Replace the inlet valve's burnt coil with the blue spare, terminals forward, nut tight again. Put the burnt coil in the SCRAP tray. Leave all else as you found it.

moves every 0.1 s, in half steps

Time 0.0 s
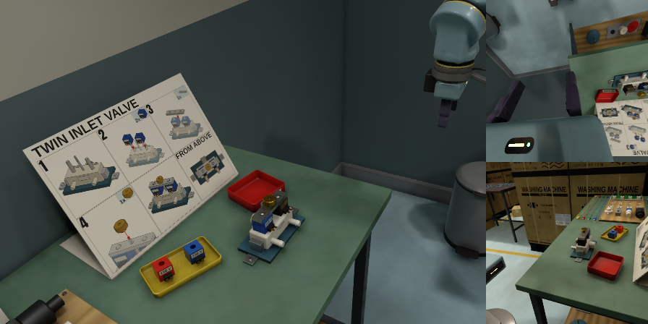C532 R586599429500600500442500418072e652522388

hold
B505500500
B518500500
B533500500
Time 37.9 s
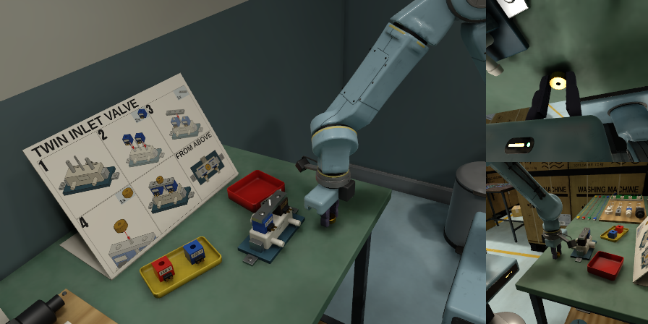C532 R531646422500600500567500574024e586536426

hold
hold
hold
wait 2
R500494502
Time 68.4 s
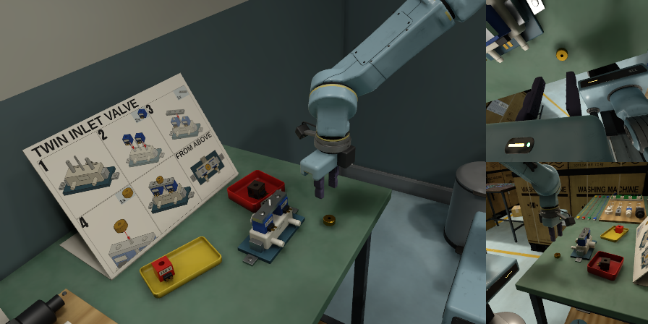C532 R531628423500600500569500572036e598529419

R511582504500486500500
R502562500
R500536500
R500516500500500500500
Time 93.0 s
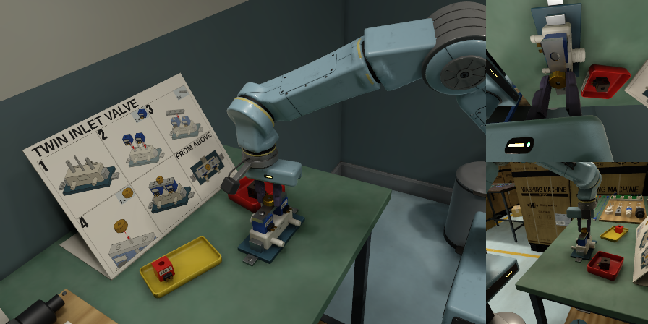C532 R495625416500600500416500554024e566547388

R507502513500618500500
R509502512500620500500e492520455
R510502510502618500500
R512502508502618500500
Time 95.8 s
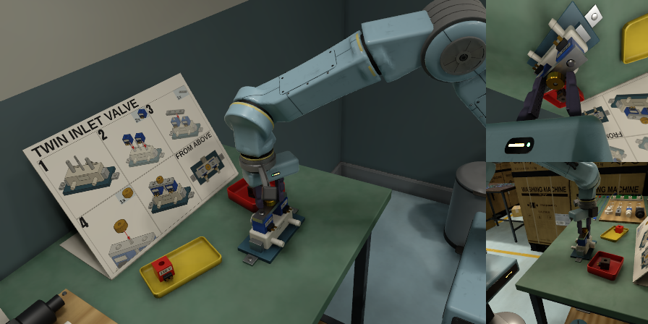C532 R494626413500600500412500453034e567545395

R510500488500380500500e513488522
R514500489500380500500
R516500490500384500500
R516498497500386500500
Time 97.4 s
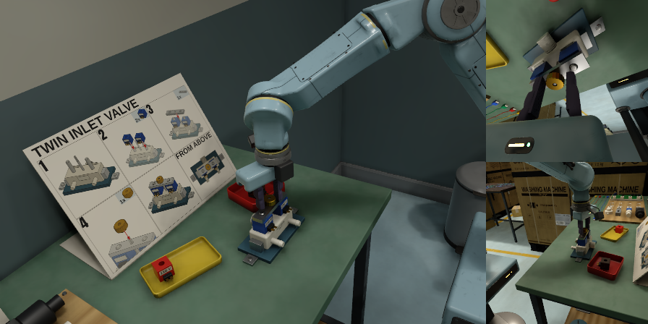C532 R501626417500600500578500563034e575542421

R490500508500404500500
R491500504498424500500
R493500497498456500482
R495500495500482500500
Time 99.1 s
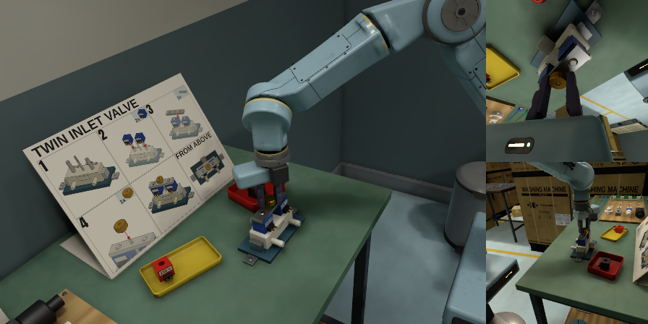C532 R500626415500600499598500521024e574541418

R500500490502608498500
R498500490500608500500
R496500491500610500500
R492500493500608498500
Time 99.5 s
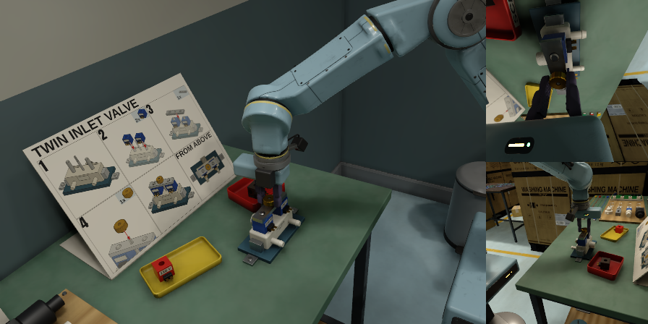C532 R500626413500600499588500452024e574541411

R490500494500608498500
R489500496502610498500
R489500498500612498500e487508462
R488500501500614498500e488508464
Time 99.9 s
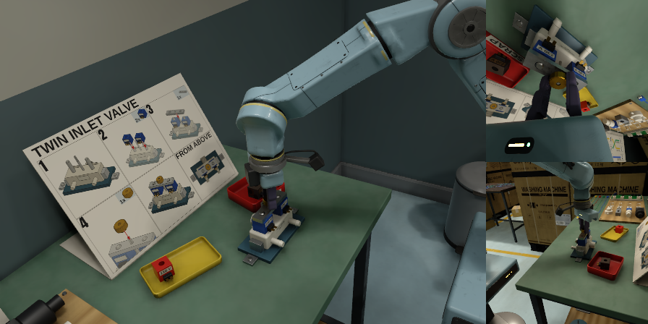C532 R498626412500600500524500403024e572542404

R486500503500614498500
R487500507500614500500
R490500508500614500500
R490502512500614500500
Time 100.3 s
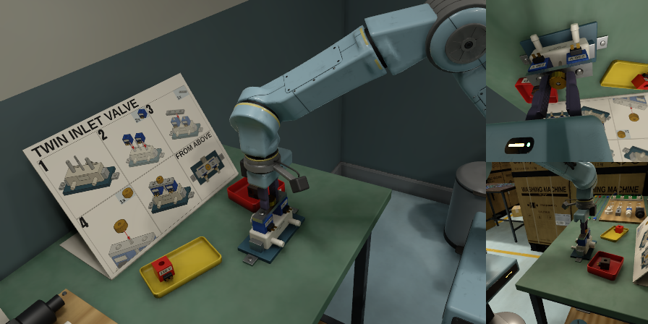C532 R495626412500600499433500425024e569544398

R493502514500612500500
R495502515500612500500
R498502517500614498500
R500502516500614498500
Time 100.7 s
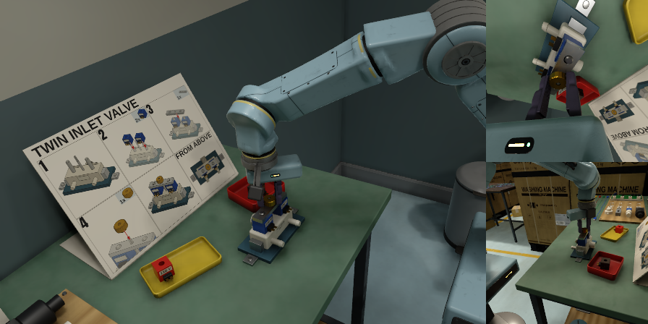C532 R494626414500600499400500501024e567546392

R502502516502612500500
R505502515502612500500
R507502515502614500500e491516459
R509500512500608500500e491518459
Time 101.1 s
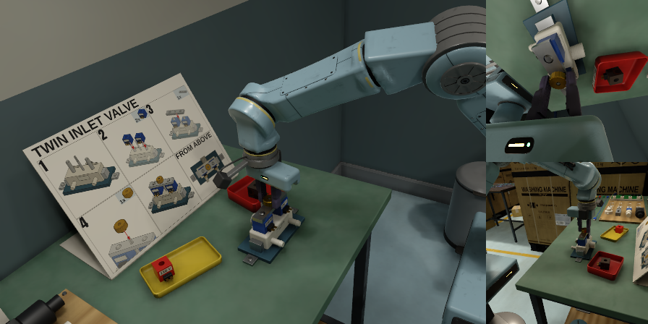C532 R495626417500600500435500576024e565548385

R508500510500598500500
R508500508500578500500
R506500507502554500500
R504500507502532500500
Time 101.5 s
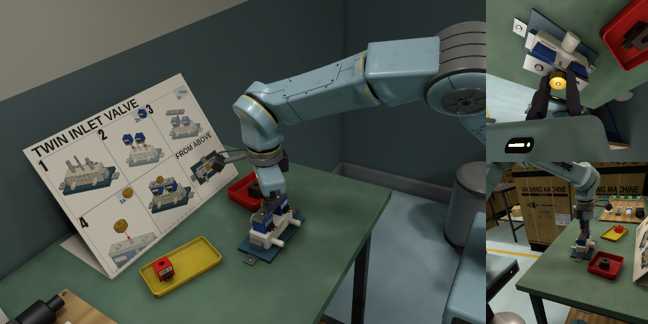C532 R497626417500600499488501599024e564551378

R501500506
hold
hold
R501500506502512500500
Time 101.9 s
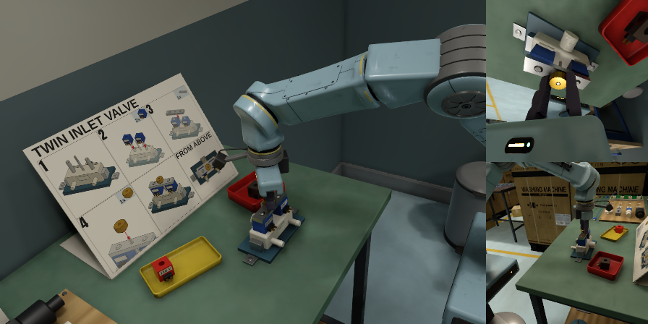C532 R497626417500600499493501600024e564551377

R502500508502524500500
R504500507502536500500
R506500507502546500500
R504500507502542500500
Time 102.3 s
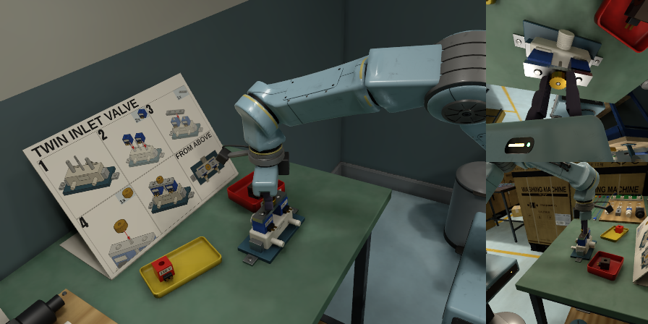C532 R498626417500600500513500599024e564553375

R504500507500530500500
R504500507500518500500
hold
hold
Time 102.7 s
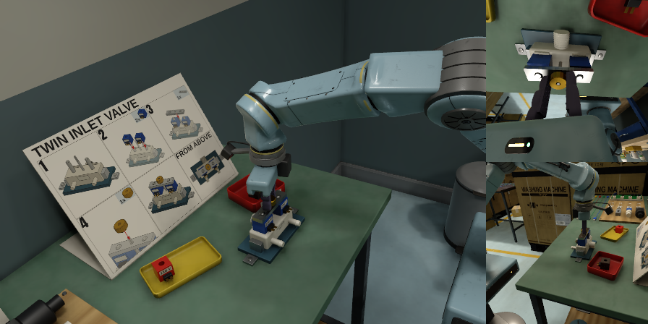C532 R498626417500600499532501595025e563554373

R500500502500500500500
hold
hold
R500500502
R500500500
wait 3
R500500500500500500513
hold
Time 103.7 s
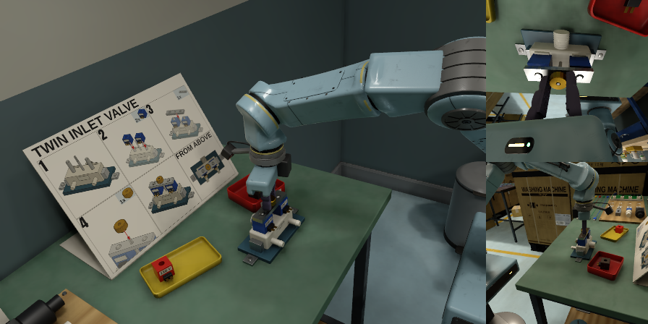C532 R498626417500600499532501595028e563554373

hold
hold
hold
R501496504
R502490510
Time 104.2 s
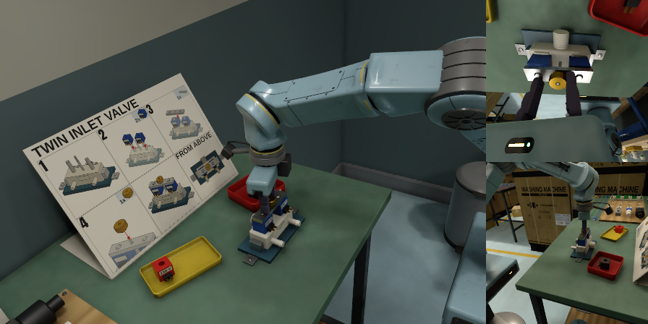C532 R498626417500600499532501595038e564554373

R502472510502500500500
R501452506502500500534
R502430510
R507414521
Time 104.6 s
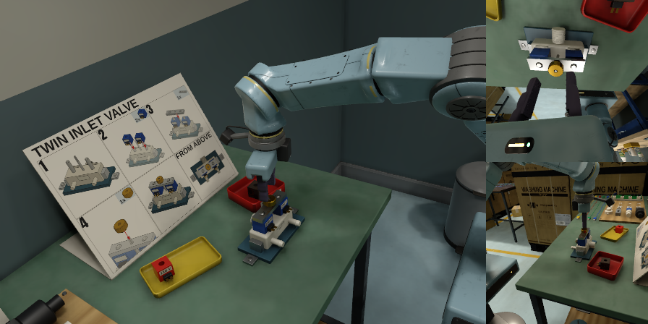C532 R499616419500600500532500595049e566550375

R513410538
R517420558
R520432569
R522442569500498498500
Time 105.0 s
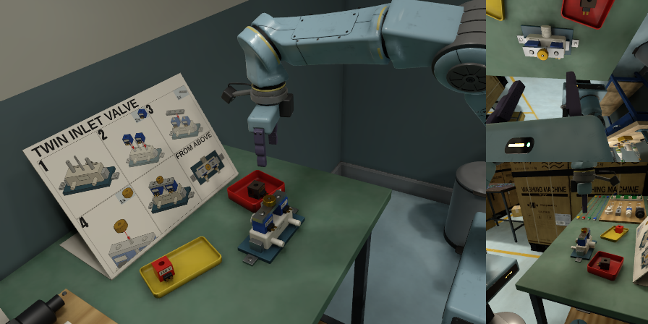C532 R502598431500600500532500595072e570545384

R516456554
R510472537
R506486519
hold
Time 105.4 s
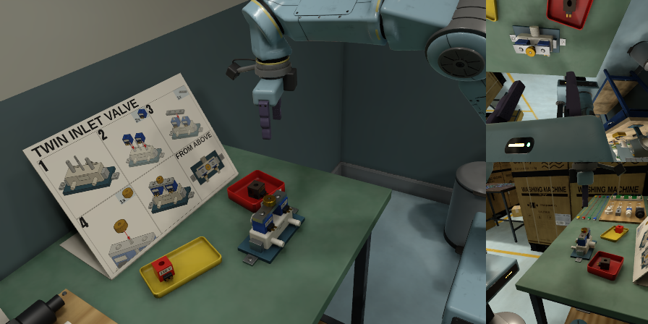C532 R505591439500600500531500595072e570543390

hold
hold
R500500500
hold
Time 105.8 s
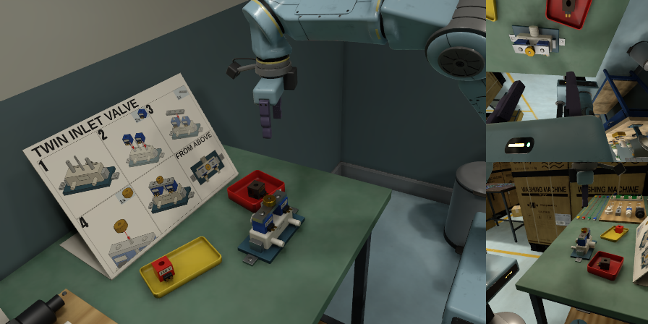C532 R505591439500600500531500595072e570543390

hold
hold
hold
hold
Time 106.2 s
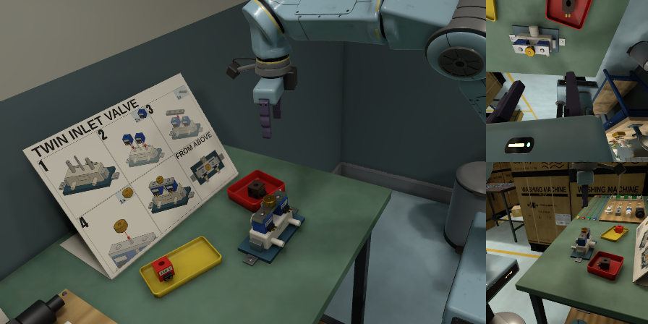C532 R505591439500600500531500595072e570543390

done
